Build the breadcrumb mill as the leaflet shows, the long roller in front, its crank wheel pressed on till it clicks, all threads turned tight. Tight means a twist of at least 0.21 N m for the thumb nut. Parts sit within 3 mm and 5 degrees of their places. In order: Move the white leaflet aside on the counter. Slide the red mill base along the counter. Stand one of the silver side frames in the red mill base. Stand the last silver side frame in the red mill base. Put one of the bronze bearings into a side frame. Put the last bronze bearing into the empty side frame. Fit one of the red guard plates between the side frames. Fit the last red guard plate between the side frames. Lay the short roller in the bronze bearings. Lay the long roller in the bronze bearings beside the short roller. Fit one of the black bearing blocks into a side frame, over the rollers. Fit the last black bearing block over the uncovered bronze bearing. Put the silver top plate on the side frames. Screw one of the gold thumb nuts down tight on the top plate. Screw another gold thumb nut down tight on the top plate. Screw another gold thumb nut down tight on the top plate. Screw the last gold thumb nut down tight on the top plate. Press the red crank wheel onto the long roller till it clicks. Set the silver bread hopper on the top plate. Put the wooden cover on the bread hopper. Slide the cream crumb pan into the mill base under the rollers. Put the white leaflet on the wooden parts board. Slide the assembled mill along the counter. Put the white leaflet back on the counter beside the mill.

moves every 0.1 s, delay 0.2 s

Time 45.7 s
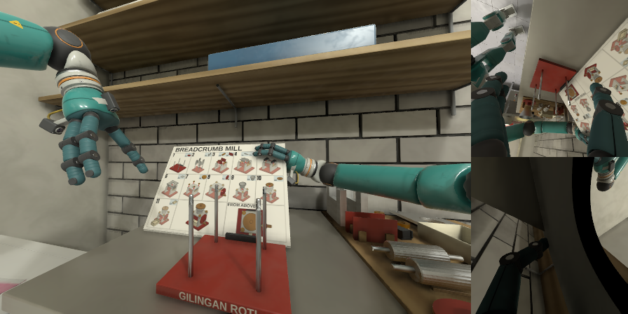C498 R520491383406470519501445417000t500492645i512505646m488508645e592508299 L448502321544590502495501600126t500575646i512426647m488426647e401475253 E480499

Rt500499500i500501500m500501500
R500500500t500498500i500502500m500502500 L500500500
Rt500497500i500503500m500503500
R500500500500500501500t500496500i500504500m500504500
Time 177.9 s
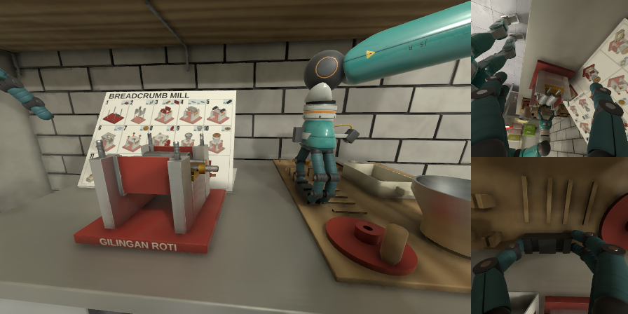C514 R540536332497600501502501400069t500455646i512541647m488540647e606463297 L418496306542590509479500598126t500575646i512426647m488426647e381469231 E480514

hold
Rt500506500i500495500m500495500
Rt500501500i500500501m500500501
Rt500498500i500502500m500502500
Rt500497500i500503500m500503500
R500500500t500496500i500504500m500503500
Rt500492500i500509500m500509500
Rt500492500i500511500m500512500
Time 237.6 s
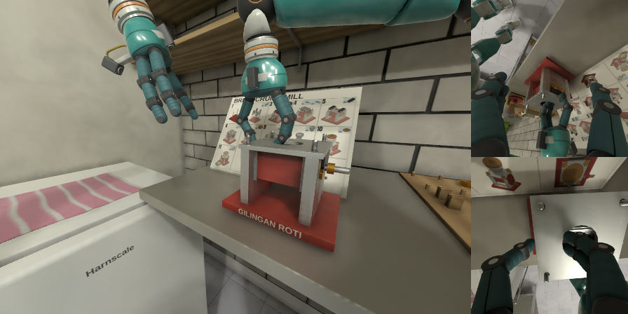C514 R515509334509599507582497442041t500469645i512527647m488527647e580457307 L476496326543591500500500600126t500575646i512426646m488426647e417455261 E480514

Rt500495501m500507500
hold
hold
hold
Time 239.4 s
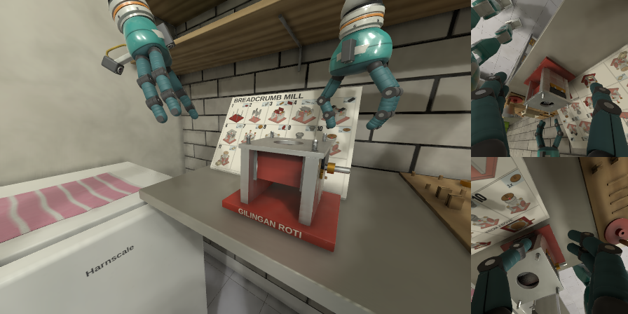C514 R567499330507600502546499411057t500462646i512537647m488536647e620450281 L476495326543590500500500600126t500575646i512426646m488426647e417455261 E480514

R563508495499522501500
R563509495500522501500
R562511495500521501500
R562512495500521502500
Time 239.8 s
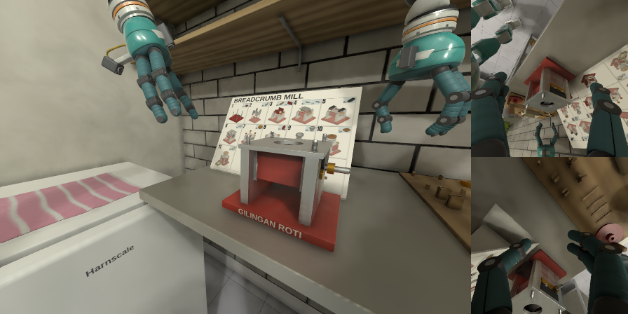C514 R591502328504600499519498402057t500462646i512537647m488536647e630448265 L476495326543590500500500600126t500575646i512426646m488426647e417455261 E480514

R562514495501521502500
R562515494501520501500
R561516494500519501500
R560517495500518501500
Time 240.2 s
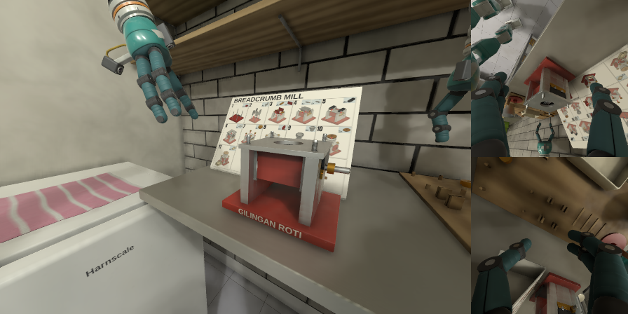C514 R618508326501600499488499401057t500462646i512537647m488536647e634445253 L476495326543590500500500600126t500575646i512426646m488426647e417455261 E480514

R560517495501516500500
R555515495501514500500
R548513496501511500500
R536511498501508500500
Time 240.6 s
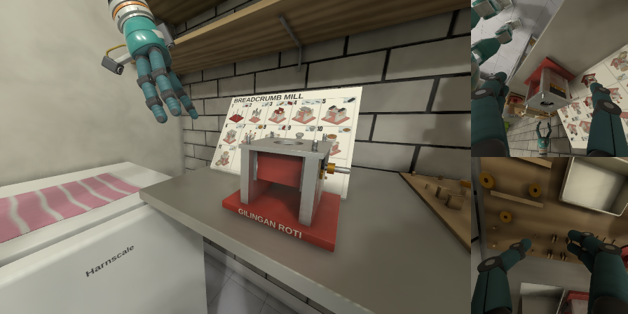C514 R647515323499600499461499408057t500462646i512537647m488536647e635445251 L476495326543591500500500600126t500575646i512426646m488426647e417455261 E480514

R525508498501505500500
R515505499500503499500
hold
hold
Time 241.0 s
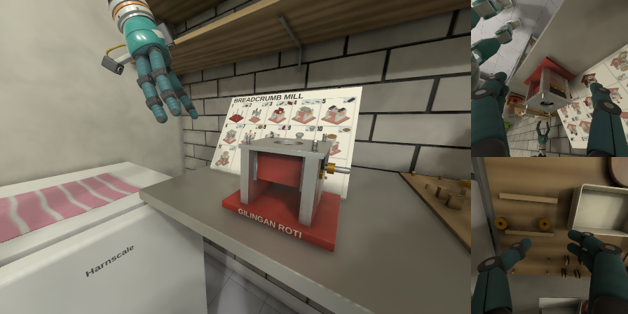C514 R658519322498600501454500411057t500462646i512537647m488536647e635447253 L476495326542591500500500600126t500575646i512426646m488426647e417455261 E480514

hold
hold
hold
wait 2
R501508501t500505500i500495500m500495500
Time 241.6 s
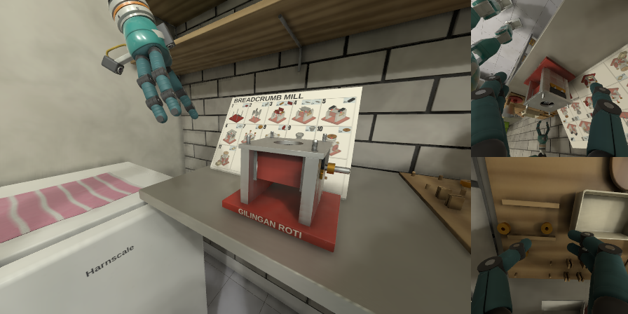C514 R659519322499600500453500412057t500462646i512537647m488536647e635447254 L476495326542591500500500600126t500575646i512426646m488426647e417455261 E480514

R502516502
R502524503t500506500i500494500m500495500
R502526502500500499500t500506500i500494500m500495500
R501525501t500502499i500498499m500498499
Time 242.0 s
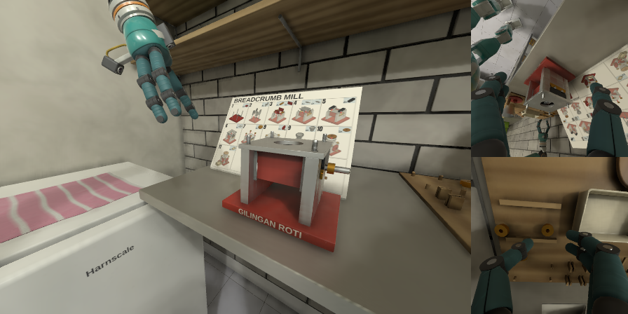C514 R660527323499600500453500412047t500468646i512532647m488532647e634448256 L476495326542591500500500600126t500575646i512426646m488426647e417455261 E480514

R500520500t500506499i500495499m500495499
R500516500t500503499i500498499m500498499
R500512500t500506499i500495500m500496500
R500507500t500499500i500499500m500499500
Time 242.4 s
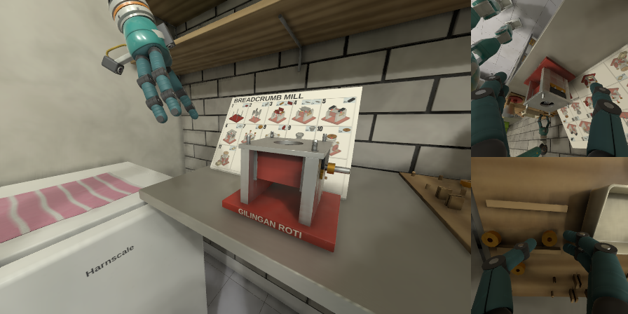C514 R660535324500600500453500412038t500473645i512528646m488528646e634451259 L476495326542591500500500600126t500575646i512426646m488426647e417455261 E480514

Rm500500501
hold
Ri500501500
Rt500503500i500496500m500496500
Rt500504500m500494499
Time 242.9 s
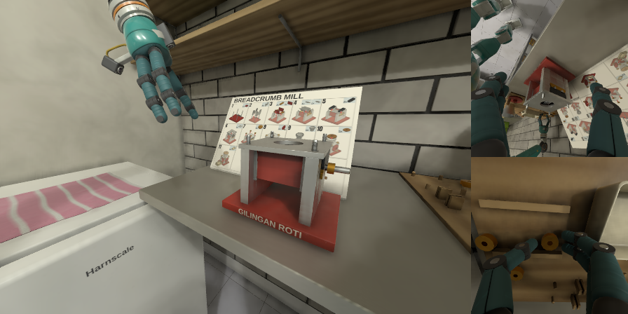C514 R660536324500600500453500412037t500472645i512526646m488527647e634451259 L476495326542591500500500600126t500575646i512426646m488426647e417455261 E480514

Ri500496500m500494499
Rt500504500i500496500m500495500
Rt500504500i500496500m500496500
Rt500504500i500496500m500496500
Rt500504500i500496500m500496500
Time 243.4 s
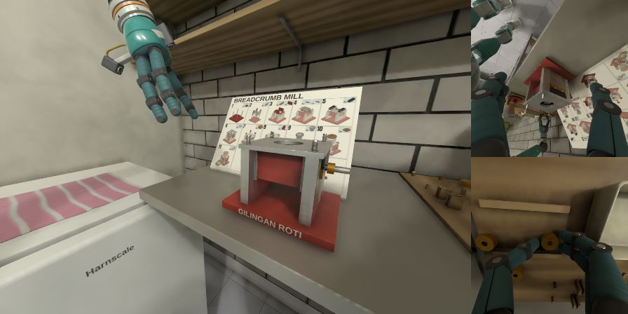C514 R660536324500600500453500412028t500477645i512522646m488521646e634451259 L476495326542591500500500600126t500575646i512426646m488426647e417455261 E480514

Rt500504500i500496500m500496500
Rt500499500i500496500m500496500
Ri500496500m500501500
Rt500503499i500499499m500498499
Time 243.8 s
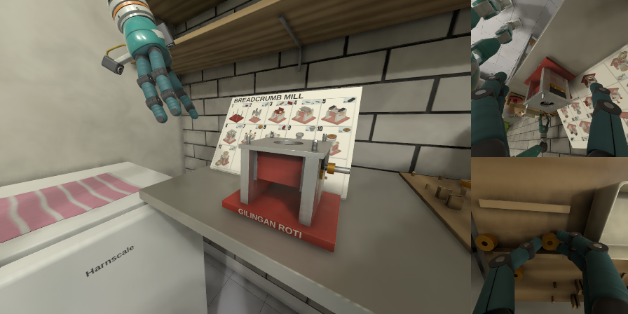C514 R660536324500600500453500412021t500479645i512517647m488517647e634451259 L476495326542591500500500600126t500575646i512426646m488426647e417455261 E480514

Rt500509498i500498499m500496499
R500499500t500510497i500497498m500494498
R499490500500498500500t500508498i500496499
R495481500500496500500i500494498
R482478500500488500500m500493498
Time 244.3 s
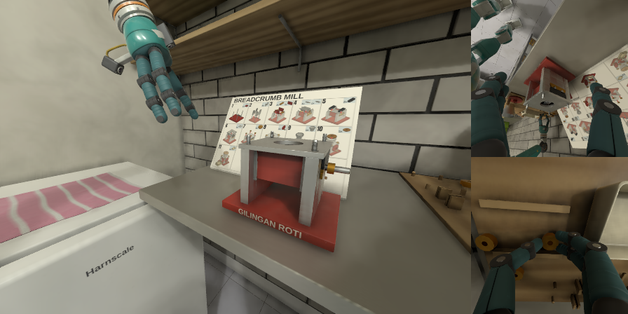C514 R660536324500600500453500412018t500482645i512517646m488517646e634451258 L476495326542591500500500600126t500575646i512426646m488426647e417455261 E480514

R468480500500479500500
R457481501500470501500
R451482500500464501500
R447482500500459501500t500508497
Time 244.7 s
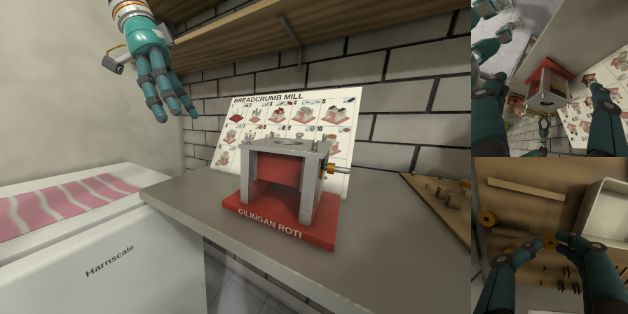C514 R650527324500600500475500403018t500481645i512517646m488517646e635446253 L476495326542591500500500600126t500575646i512426646m488426647e417455261 E480514

R445481500500455501500
R445481500499452501500i500494498m500493498
R445482501499450501500t500509497i500493498m500492497
R446483501499449502500t500510497
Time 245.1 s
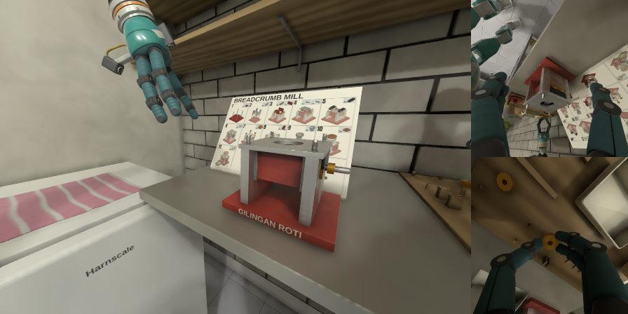C514 R627519324501600501537500407018t500482645i512517646m488517646e634444252 L476495326542591500500500600126t500575646i512426646m488426647e417455261 E480514

R448483501500449502500m500491497
R450483500500449502500
R451483500500449501500
R451484501499449501500
